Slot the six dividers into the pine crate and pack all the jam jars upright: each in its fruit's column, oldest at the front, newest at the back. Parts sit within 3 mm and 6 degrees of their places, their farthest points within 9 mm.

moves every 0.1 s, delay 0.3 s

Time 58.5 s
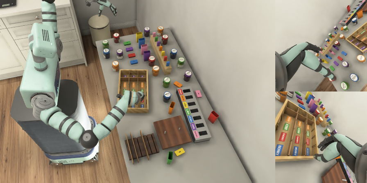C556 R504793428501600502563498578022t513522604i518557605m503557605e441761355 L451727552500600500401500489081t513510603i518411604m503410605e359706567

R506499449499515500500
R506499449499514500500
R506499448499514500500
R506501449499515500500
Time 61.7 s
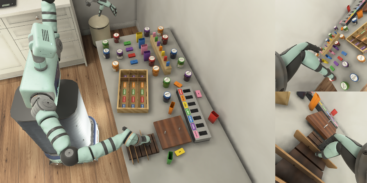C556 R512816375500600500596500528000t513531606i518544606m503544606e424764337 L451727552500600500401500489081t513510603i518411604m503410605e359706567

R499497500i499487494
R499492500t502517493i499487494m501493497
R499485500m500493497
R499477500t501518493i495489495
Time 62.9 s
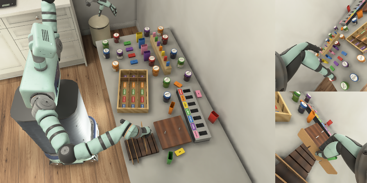C556 R511787380502600499590499543000t513532605i515543605m504541605e424754338 L451727552500600500401500489081t513510603i518411604m503410605e359706567

R491498552500485499500
R490499551500485499500
R490499551500484499500
R490499551500484499500
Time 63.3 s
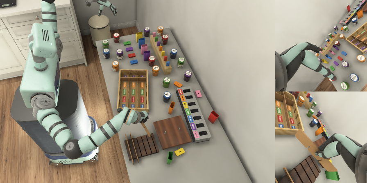C556 R507784401503600498578499563000t513532605i516542605m504542605e431754344 L451727552500600500401500489081t513510603i518411604m503410605e359706567

R491499552500485499500
R491498552500485499500
R490498551499484499500
R490498550500484499500
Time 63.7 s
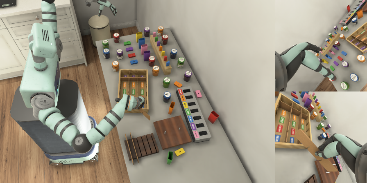C556 R503784424504600499561499580000t513532605i516542605m504542605e440756353 L451727552500600500401500489081t513510603i518411604m503410605e359706567

R490498551500485499500
R491499551500485499500
R491499551500484499500
R490499550500484499500
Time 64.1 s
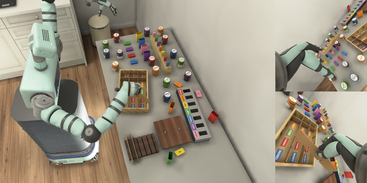C556 R499784447506600498540499592000t513532605i516542605m504542605e448758368 L451727552500600500401500489081t513510603i518411604m503410605e359706567

R490502549500485498500t501518493
R491513543500485498500
R493525534500486499500
R496529520500489499500
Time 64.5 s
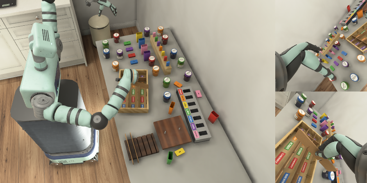C556 R495785470507600499517499599000t513532605i516542605m504542605e454759386 L451727552500600500401500489081t513510603i518411604m503410605e359706567

R498526507500492499500
R498515500
hold
hold
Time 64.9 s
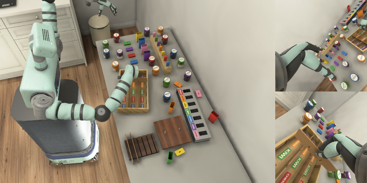C556 R493797480509600500499500600000t513532605i516542605m504542605e454767396 L451727552500600500401500489081t513510603i518411604m503410605e359706567

hold
hold
hold
R500498498
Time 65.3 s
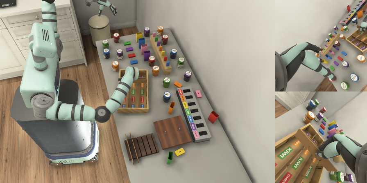C556 R493798480509600500498500600000t513532605i516542605m504542605e454768396 L451727552500600500401500489081t513510603i518411604m503410605e359706567

R499498497
hold
hold
hold
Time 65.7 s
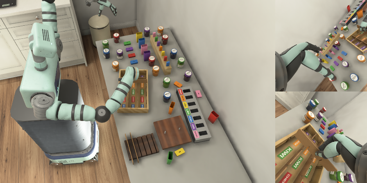C556 R493798480509600500498500600000t513532605i516542605m504542605e454768396 L451727552500600500401500489081t513510603i518411604m503410605e359706567

R498498500501494501500
R498499501501490501500
R498503501501493501500
R499507500t500518493i500488495
R499510499
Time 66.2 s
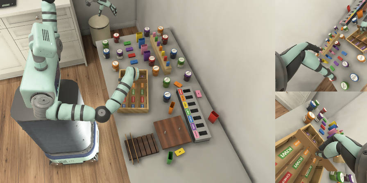C556 R493798480508600501493499600000t513532605i516542605m504542605e454768397 L451727552500600500401500489081t513510603i518411604m503410605e359706567

R499510498
R499507499
R499505499
R498502499
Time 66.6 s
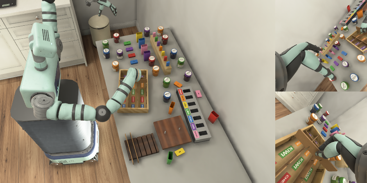C556 R492802481507600502489499599000t512532605i515542605m504542605e453771398 L451727552500600500401500489081t513510603i518411604m503410605e359706567

R497500499
R498501498500500502500
R500502498500500504500
R501502499500500505500
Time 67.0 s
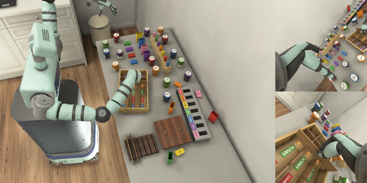C556 R492805481507600502489499599000t512532605i515542605m504542605e453772398 L451727552500600500401500489081t513510603i518411604m503410605e359706567

R501503500500500505500
R500505499500500503500
R500507498500500501500
R499505499
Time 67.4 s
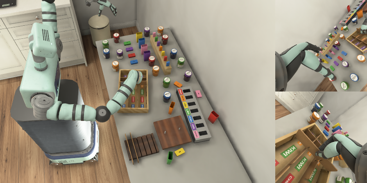C556 R493806480501600502489498599000t512532605i515542605m504542605e453772400 L451727552500600500401500489081t513510603i518411604m503410605e359706567

R499501499
hold
hold
R499504499500500499500t502529486i500481491m500492495
